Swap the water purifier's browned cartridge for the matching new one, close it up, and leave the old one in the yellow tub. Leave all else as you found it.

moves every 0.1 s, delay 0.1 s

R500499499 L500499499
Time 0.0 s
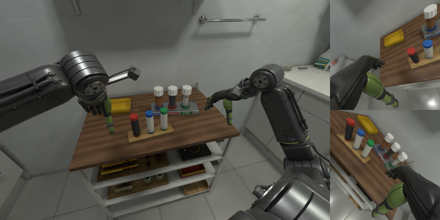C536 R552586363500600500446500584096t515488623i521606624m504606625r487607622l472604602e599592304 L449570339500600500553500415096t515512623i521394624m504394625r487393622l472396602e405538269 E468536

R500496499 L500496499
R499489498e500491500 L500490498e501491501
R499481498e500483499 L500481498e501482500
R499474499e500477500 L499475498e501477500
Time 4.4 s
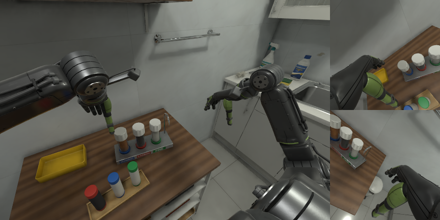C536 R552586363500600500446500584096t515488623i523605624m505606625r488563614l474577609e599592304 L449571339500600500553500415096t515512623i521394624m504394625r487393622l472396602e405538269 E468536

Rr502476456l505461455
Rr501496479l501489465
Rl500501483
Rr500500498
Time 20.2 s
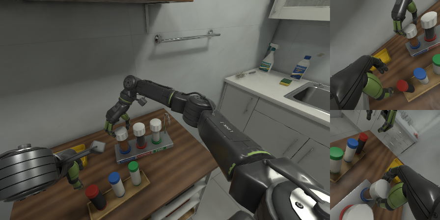C536 R447610364499600500421499438050t515514624i524580625m506580625r490543556l478542551e526565341 L432599306500600500553500416047t515484624i524423625m507422625r490460566l479461560e381555245 E468536

R500499499500500500500
hold
hold
hold
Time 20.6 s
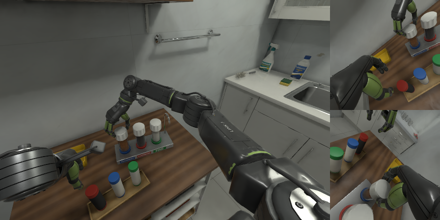C536 R447610364498600500422498438051t515514624i524580625m506580625r490543556l478542551e526565341 L432599306500600500553500416047t515484624i524423625m507422625r490460566l479461560e380555245 E468536

R500499499500500500500
Rt500522496
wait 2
R501501499499502498500t500518497i498491499m500491498
R501503499499504497500t500507500i499497500m500496500
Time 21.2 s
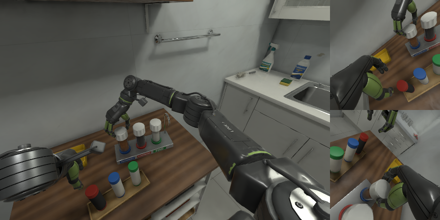C536 R447610364498600500422498437051t515514624i524580625m506580625r490543556l478542551e526565341 L432599306500600500553500416047t515484624i524423625m507422625r490460566l479461560e380555245 E468536

R501503499499509498500t500499500i500501500m500501500
R501503500500516499500t500497500i500503500m500503500
R501502500500528499500t501496500i500505500m500505500
R501500499500540500500t501495500i500505500m500505500r500499502l500499501
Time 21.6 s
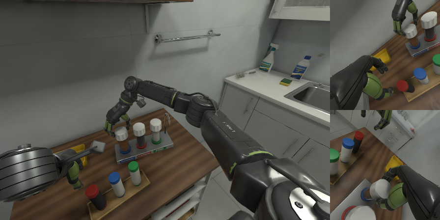C536 R447611364500600500412500453056t515512624i524582625m506582625r490543556l478542551e533566342 L432599306500600500553500416047t515484624i524423625m507422625r490460566l479461560e381555245 E468536

R501497499500544501500t500497500i500503500m500502500r500498506l501498505e533492503
R501496498500542502500i499500500r500498504l500498504
R499497498500540502500r500497504l501498506
R499498498500540501500r500498504
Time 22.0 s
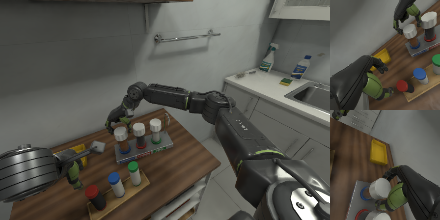C536 R447611364500600500401500514062t515508624i524586625m506585625r490541561l478540555e544562342 L432599306500600500553500416047t515484624i524423625m507422625r490460566l479461560e380555245 E468536

R499497499500540501500t500501500l501500504
R499497499500542501500l500500502
R499497498500547501500r500501501
R499497499501551501500r500501501
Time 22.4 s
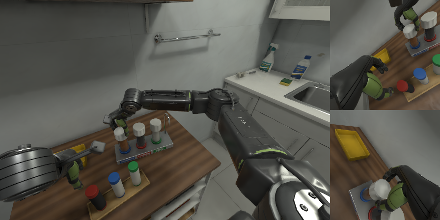C536 R447610363500600499422500562062t515509624i523585625m506585625r490539564l479539559e543560343 L432599306500600500553500416047t515484624i524423625m507422625r490460566l479461560e380555245 E468536

R499497499501554501500r500501501
R500498499500556500500r500500501e452501493
R500499499500556500500r500500501
R500500498501555500500e449502485
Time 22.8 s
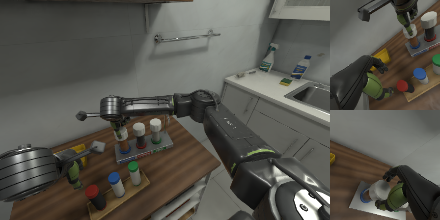C536 R447610364499600500499500600061t515509624i523585625m506585625r490540565l478539559e522560340 L432599306500600500553500416047t515484624i524423625m507422625r490460566l479461560e381555245 E468536

R501501497500556500500e447495481
R501500498500554500500e448484478
R501499499500545500500e458482479
R501498499501533501500
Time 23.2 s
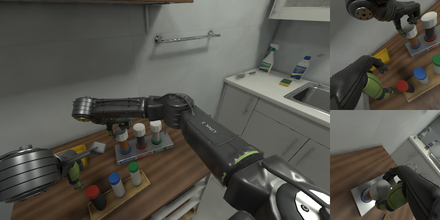C536 R447612364500600500571500570061t515509624i523585625m506585625r490540566l478539559e502557332 L432600306500600500554500416047t515484624i524423625m507422625r490460566l479461560e381556245 E468536

R502498498501518501500
hold
R502500500
R501500500499500500500
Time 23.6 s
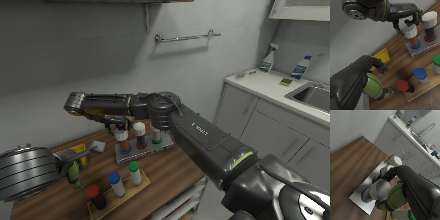C536 R447611363500600501585500552061t515509624i523585625m506585625r490540566l478539559e499556330 L433599306500600500553500415047t515484624i524423625m507422625r490460566l479461560e381555245 E468536

hold
hold
Rt500505500i500495500m500495500
hold
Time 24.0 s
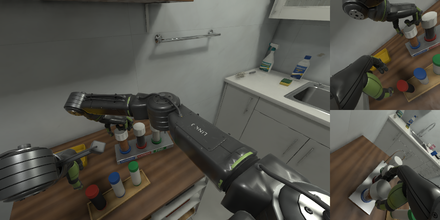C536 R447611363500600500585500552061t515509624i523585625m506585626r490540566l478539559e498556330 L433599306500600500553500415047t515484624i524423625m507422625r490460566l479461560e381555245 E468536

Ri500495500m500495500
Rt500504500i501500500m500499500
Rt500507500i500497500m500496499r500500499
Rt501515498i499493499m500493498r500500497l501501498
R501499499500498500500t501522496i499489498m500489497
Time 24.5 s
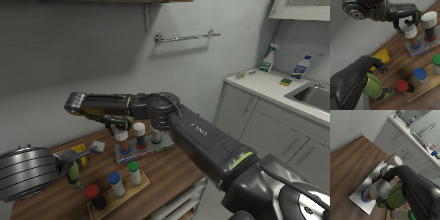C536 R447611363500600500585500552052t515514625i524581625m506581625r490540565l479539559e498556330 L433599306500600500553500416047t515484624i524423625m507422625r490460566l479461560e381555245 E468536

R501499500500486500500i499489499r500500497l501500497
R501498500500472500500t501522496i499487499m500488498r500500497l500500498e522492514
R501498501500459500500t502521496r500500497l500500498
R501499501500450499500r500500497l500500498
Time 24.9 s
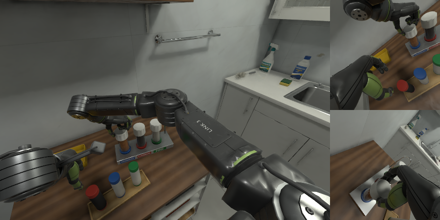C536 R447612363500600500567500574051t515515624i523581625m506580625r490540562l479540556e504555333 L433599306500600500553500416047t515484624i524423625m507422625r490460566l479461560e381555245 E468536

R501499500500447499500e545489517
R500499500500446499500t503523496i499489498r500501497l500501498
R501499500500446499500
R501500500499446499500i499490499l500501498e548500509
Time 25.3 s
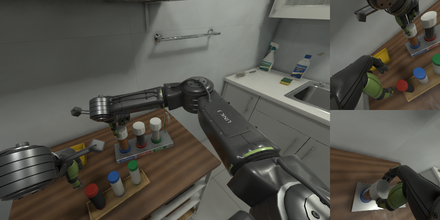C536 R447609363500600500483500599051t515513624i523579625m506579625r491541558l479540553e527549342 L432597306500600500553500416047t515484624i524423625m507422625r490460566l479461560e380554245 E468536

R501500500499446499500r499501498l500501498
R501500500500448500500e534497502
R501501500500454500500
R501501500499461499500t500523496r500502499
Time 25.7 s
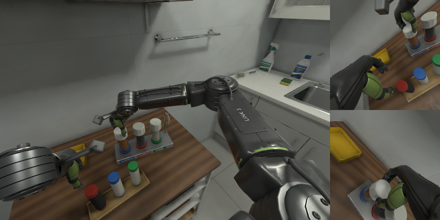C536 R447609363500600500420500560051t517514624i523580625m506579625r490541556l478541552e542548343 L432597306500600500554500416047t515484624i524423625m507422625r490460566l479461560e380554245 E468536

R501501500499464499500
R501501500499464499500
R501502500499464499500
R501502500499464499500
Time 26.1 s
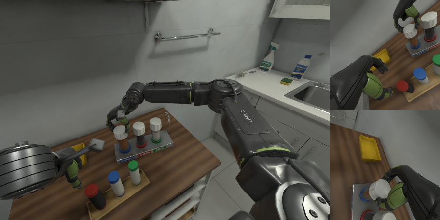C536 R447608364500600500400500510051t517514624i523580625m506579625r490543556l478541551e543554343 L432597306500600500554500416047t515484624i524423625m507422625r490460566l479461560e380554245 E468536

R501502499499460498500e475530498
R501502499499455498500t498523496i500489499e461533495
R502503498498460498500
R502503498499471498500
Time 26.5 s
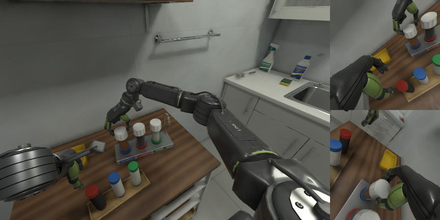C536 R447610364499600500412499452051t516514624i524580625m506579625r490543556l478541551e531565341 L432599306500600500553500415047t515484624i524423625m507422625r490460566l479461560e381555245 E468536

R502502498500482498500
hold
hold
R501499499500500500500
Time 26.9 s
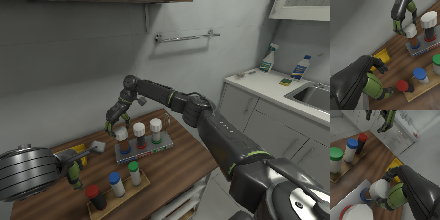C536 R447610364499600500421499439051t515514624i524580625m506579625r490543556l478541551e526565341 L432599306500600500553500415047t515484624i524423625m507422625r490460566l479461560e381555245 E468536

hold
hold
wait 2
R501501499t500513499i499494500m500494499
R502503499500502498500t500501500i500499500m500499500
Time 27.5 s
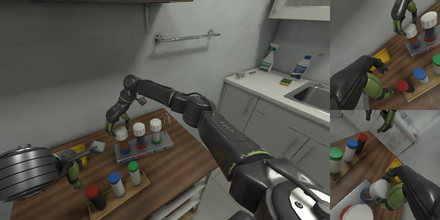C536 R447609364499600499421498439051t515514624i524580626m507580625r490543556l478541551e526565341 L432599306500600500553500416047t515484624i524423625m507422625r490460566l479461560e381555245 E468536

R502503499500508498500t500498500i500502500m500502500
R502502499501515499500t500496500i500504500m500504500
R501501500501528500500t501495500i500505500m500505500r500499502l500500502
R501499500501540501500r500498504
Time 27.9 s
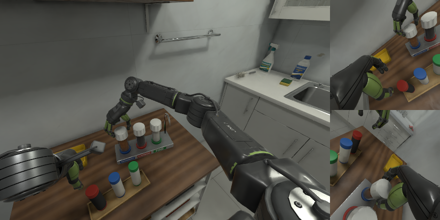C536 R447611364501600500409501459059t515510624i524584626m507584625r490543556l478541552e533566341 L432599306500600500553500416047t515484624i524423625m507422625r490460566l479461560e381555245 E468536

R501498499500543501500t500498500i500501500r500499503l501498505e532493503
R500497498500541502500m499500500r500499506l500499503
R499497498500540502500t500501500i499499500m500499500
R499498498500540501500m500499500l500500502
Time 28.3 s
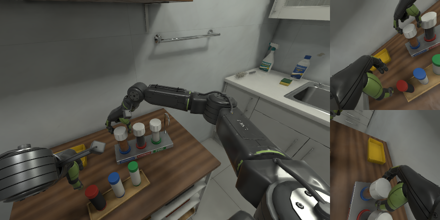C536 R447611364500600500402500520062t515508624i524585626m506586625r490541563l478540556e544563342 L432599306500600500553500416047t515484624i524423625m507422625r490460566l479461560e380555245 E468536

R499498499500541501500r500500502
R499498499500543501500r500500502
R499498499500547501500l500500502
R500498499501551501500r500500502
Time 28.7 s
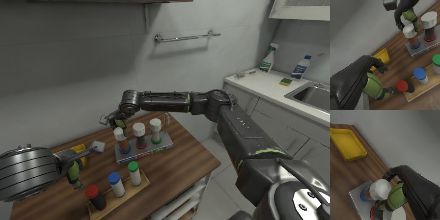C536 R447611363500600499427500569061t515509624i523585626m506585625r490541565l478540557e543561343 L432599306500600500553500416047t515484624i524423625m507422625r490460566l479461560e380555245 E468536

R500498499501554500500
R499498499500556500500l501499501
R499498498500556501500e448502489
R500499498500556500500
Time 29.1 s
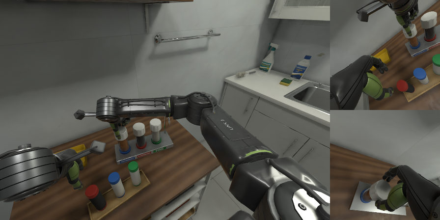C536 R447610364499600500499500600061t515509624i523585626m506585625r490541566l478539559e527562341 L432599306500600500553500416047t515484624i524423625m507422625r490460566l479461560e381555245 E468536

R501498498500556500500e449492482
R502499497500554500500e450483479
R502497499501545500500e459479480
R501498499501532500500e468483483
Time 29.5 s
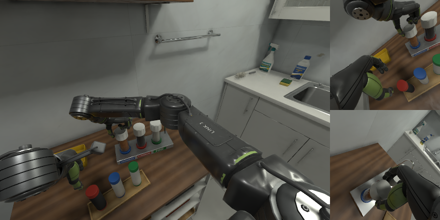C536 R447611364500600500576500565061t515509624i523585626m506585625r490541566l479539560e503557332 L433599306500600500554500416047t515484624i524423625m507422625r490460566l479461560e381555245 E468536

R502499499500518500500
hold
hold
R501500499
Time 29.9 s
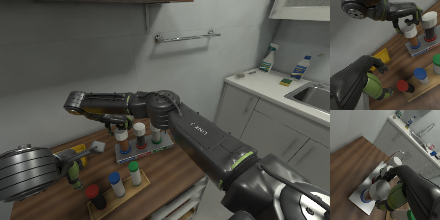C536 R447610364500600501585500552061t515509624i523585626m506585625r490541566l479539560e498555330 L433599306500600500553500415047t515484624i524423625m507422625r490460566l479461560e381555245 E468536

Rt500505500i500496500m500495500
hold
Ri500496500m500495500
Rt500499500i500495500m500499500
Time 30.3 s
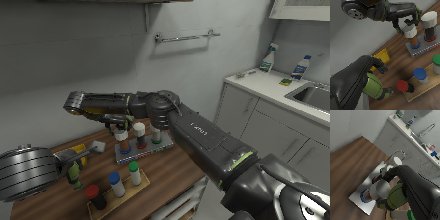C536 R447610363500600500585500552054t515511624i524580626m506581626r490541566l479539560e498555329 L432599306500600500553500416047t515484624i524423625m507422625r490460566l479461560e381555245 E468536

Rt500503500i500499500m500498500
Rt501512499i500495500m500494499r500500498l500500498
Rt501520497i499492499m500490498r500500497
Rt501522496i499490498m500489497l501500497
R501499499500498501500t501523496i499488498m500487497r500500497
R501499500500486500500r500500497l501501497
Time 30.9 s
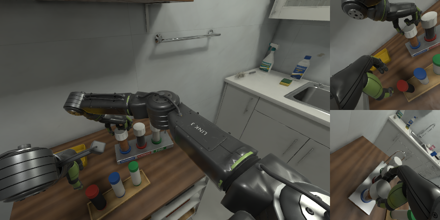C536 R447610363500600500585500553051t515514624i524580625m506580625r490541564l479539557e498555330 L433599306500600500553500416047t515484624i524423625m507422625r490460566l479461560e381555245 E468536

R501498500500472500500r500500497
R501498500500459500500r500500497l500500498e532488518
R501499501500450499500r500500497l500500498
R501499500500447499500
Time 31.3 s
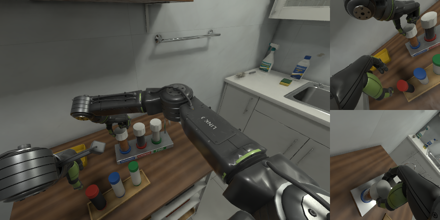C536 R447610363500600500542500591051t515514624i524579625m506580625r490540560l479540554e512551337 L432599306500600500553500415047t515484624i524423625m507422625r490460566l479461560e381555245 E468536

R501499500500447499500r500501497l500501498
R501500501499445499500e549496512
R501500501499445499500
R501500500500447499500r499501499l500501499e541501505
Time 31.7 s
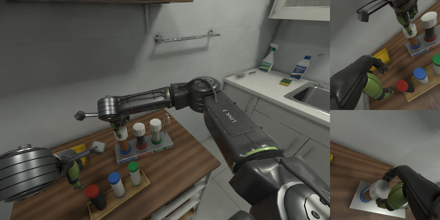C536 R447610363500600499473501596051t515514624i524579625m507579625r490541557l479541552e528549342 L432599306500600500553500415047t515484624i524423625m507422625r490460566l479461560e380555245 E468536

R501501500500449500500e535498502
R501501501499454500500
R501501501499461499500
R501501501500464499500
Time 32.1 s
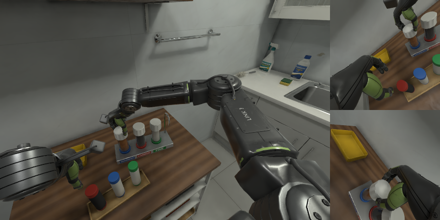C536 R447609363500600499416500554051t516514624i524579625m507579625r490542556l478541551e542548343 L432598306500600500554500416047t515484624i524423625m507422625r490460566l479461560e380555245 E468536

R501502500500464499500
R501502500499465499500
R501502500498465499500e487527500
R501502500498461498500e478536497
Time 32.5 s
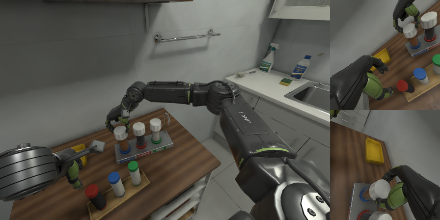C536 R447609364500600500400500497051t517513624i524579625m507579625r490542556l478541551e542557343 L432598306500600500554500416047t515484624i524423625m507422625r490460566l479461560e380555245 E468536

R502502499499456498500e463532496
R502501499499460498500
R502500499498470498500t498523496m499489498r500501499
R502500498499482499500
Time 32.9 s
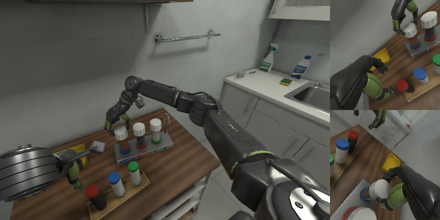C536 R447609364500600500417500444051t516514624i524579625m507579625r490542556l478541551e528564341 L432599306500600500554500416047t515484624i524423625m507422625r490460566l479461560e381555245 E468536

R502500498499492499500
hold
hold
hold
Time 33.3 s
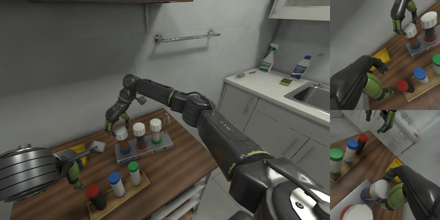C536 R447609364500600499421499438051t514514624i524579625m506580625r490543556l478541551e526564341 L432599306500600500553500416047t515484624i524423625m507422625r490460566l479461560e381555245 E468536

R502489499 L503499509500501500500
R503477500500501500500 L506499521500503500500
R512466506500505500500 L511499536500506500500
R523464513500510500500 L514499547500509500500
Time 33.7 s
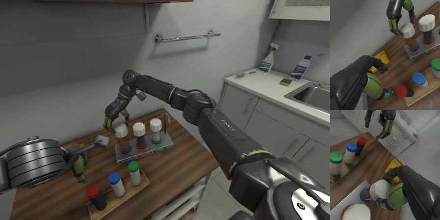C536 R449601365500600499419500441051t514514624i524579625m506580626r490543556l478541551e528561341 L435599315500600500550500413047t515484624i524423625m507422625r490460566l479461560e384555250 E468536

R538470522500517500500 L515499554500512500500
R549480528500522500500e549492503 L516500558501513500500
R551486529500522500500e548493500 L516500560501514500500
R546488526500519500500 L515499559501514500500
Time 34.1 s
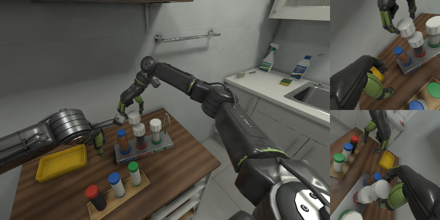C536 R467592376500600499406500466051t514514624i524579625m506580626r490543556l478541551e546557342 L441599340500600499532499405047t515484624i524423625m507422625r490460566l479461560e394556262 E468536

R535491520500514500500 L514501556501512499500
R523493513500509500500 L512503549502510499500
R511496505 L508507534502507500500
L504509520501504500500
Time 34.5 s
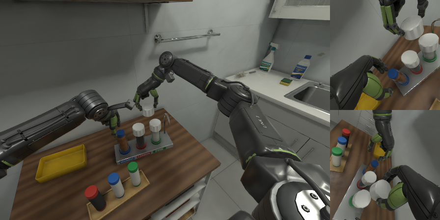C536 R478589383500600499402500481051t514514624i524579625m506580626r490543556l478541551e554556341 L446600359500600499519499402047t515484624i524423625m507422625r490460566l479461560e405557271 E468536

L502506509501502500500
hold
Rt502523496m500488497
hold
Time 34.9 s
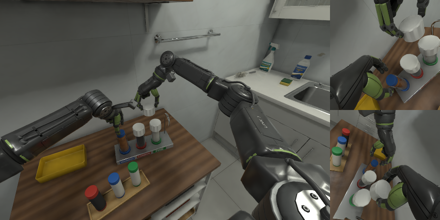C536 R479589383500600499402500481051t514514624i524579625m506580626r490543556l478541551e555556341 L447603364500600500516500401047t515484624i524423625m507422625r490460566l479461560e410559274 E468536

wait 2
L499499498
R499499498 L499499497
hold
R499498498
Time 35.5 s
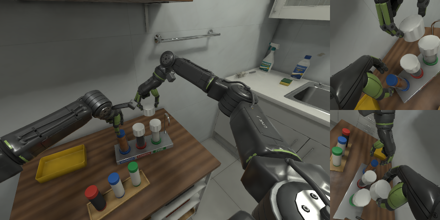C536 R479589383500600499402500481051t514514624i524579625m506580625r490543556l478541551e555556341 L446603363500600500516500401047t515484624i524423625m507422625r490460566l479461560e409559274 E468536

hold
hold
L498505502e503501501
L496512504e505505503
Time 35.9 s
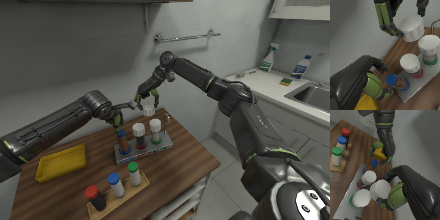C536 R478589383500600499402500481051t514514624i524579625m506580625r490543556l478541551e555556341 L446603363500600500516500401047t515484624i524423625m507422625r490460566l479461560e409559274 E468536

L497515503e505507503
L499515500
L500512499
L500511498
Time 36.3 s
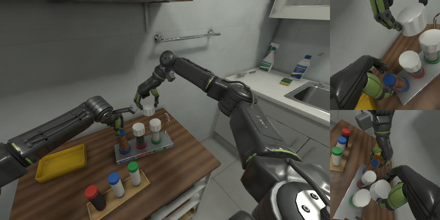C536 R478589382500600499402500481051t514514624i524579625m506580625r490543556l478541551e555556341 L445610365500600500516500401047t515484624i524423625m507422625r490460566l479461560e411561274 E468536

L500506498
Rt503523496
hold
hold
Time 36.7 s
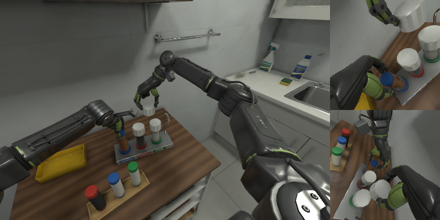C536 R478589382500600499402500481051t515514624i524579625m506580625r490543556l478541551e555556341 L445612365500600500516500401047t515484624i524423625m507422625r490460566l479461560e411563274 E468536

Lt500495500i500505500m500505500
hold
Lt500495500i500505500m500505500
Lt500496500i500505500m500505500
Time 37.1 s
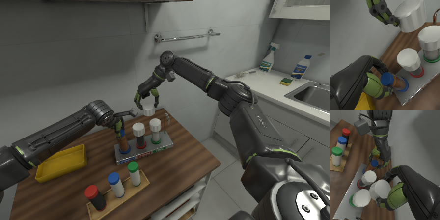C536 R478589383500600499402500481051t516514624i524579625m506579625r490543556l478541551e555556341 L445612365500600500516500401037t515480624i524427625m507427625r490460566l479461560e411563274 E468536

Lt500496500i500505500m500505500
Lt500496500i500505500m500505500
Lt500501500i500501500m500502500
Lt501489498i499505499m500504499l500500499
Lt502478494i499510497m499509496r500500497l500500498
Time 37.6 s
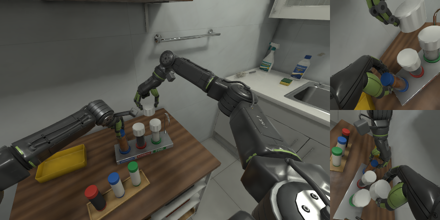C536 R478589383500600499402500481051t516514624i524579625m506579625r490543556l478541551e555556341 L445612365500600500516500401032t515479625i524431626m507431626r490460566l479461559e411563274 E468536

Rt500523496 Lt503470491i498514496m499513495l500500497
L500494498r500500497
L500484498t502471491i498515496m500514495r500500497l501499497
L499471499r500500497
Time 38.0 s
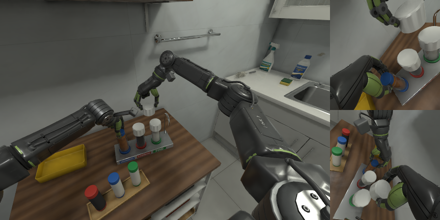C536 R478589382500600499402500481051t515514624i524579625m506580625r490543556l478541551e555556341 L446611365500600500516500401029t515476624i523431625m506432625r490460562l479461557e411562274 E468536

L499460499r500500497l501499498
L500454499r500500497l500500498
L500452498e504473502
L496454497r500499497l500500498
